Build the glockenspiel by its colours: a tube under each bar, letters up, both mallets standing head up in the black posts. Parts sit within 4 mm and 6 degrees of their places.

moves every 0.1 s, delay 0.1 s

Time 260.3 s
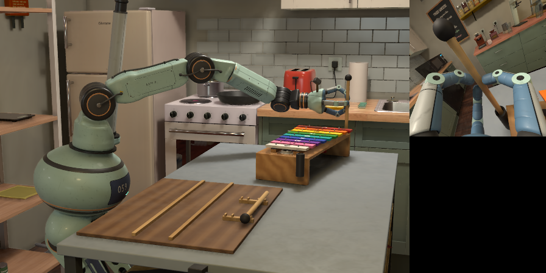C510 R627565794596502471484586451015t500485632i514509632m488507632e491532789

R500506500
hold
hold
Ri498499499m501501500
Ri499500500m500501500
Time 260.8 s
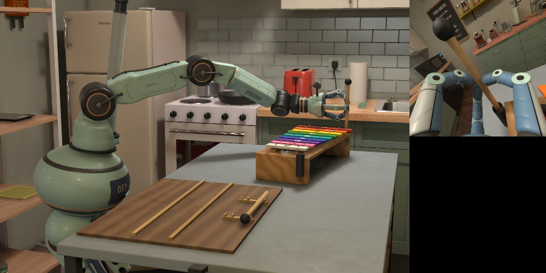C510 R627567794596502471484586451015t500485632i514508632m488507632e491533789

Rt500498500i502501500m498501500
Rt500495500i503502500m496502500
Rt500492500i506503499m493504500
Ri505503500m494504501
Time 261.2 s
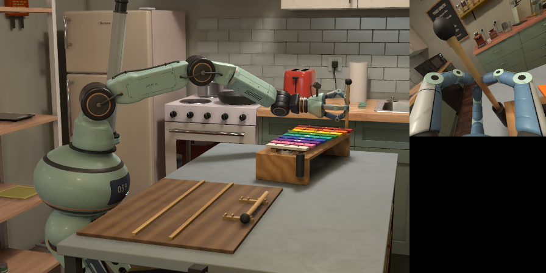C510 R627567794596502471484586451022t500480632i517510632m484508632e491533789

Ri503501501
hold
R495500502
R485500505t500500501i499500500
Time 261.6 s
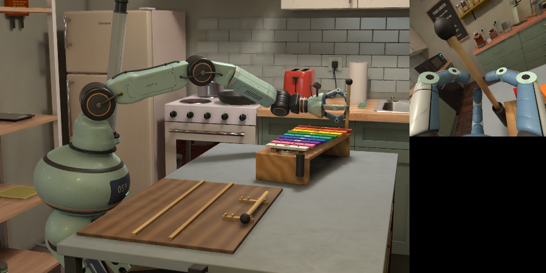C510 R626567794596502471484586451030t500476632i521511633m480511632e491532789

R476498503500501502500t500498501i501501500m498502500
R471495495500502505500
R471495482500504510500t500499500m498501500
R472496467500506515500
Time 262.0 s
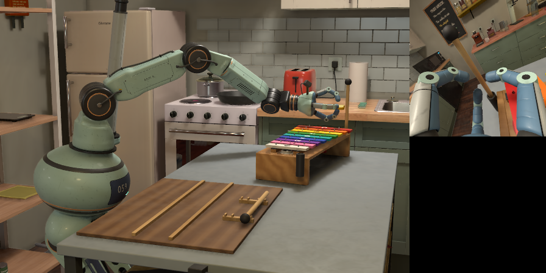C510 R613566791594511468473583452034t500475633i521512633m478512633e485517787

R473499457500507518500
R474500453501507518500
R475502454502508518500
R476502453503509518500
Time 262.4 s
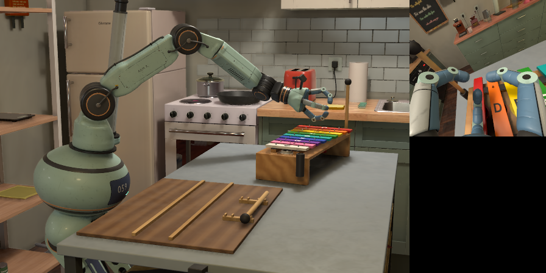C510 R603567773586532460451576456034t500475633i521512633m478512633e478502779

R477503453505510518500
R477504453506511517500
R477504453507511516500
R477505455507511514500
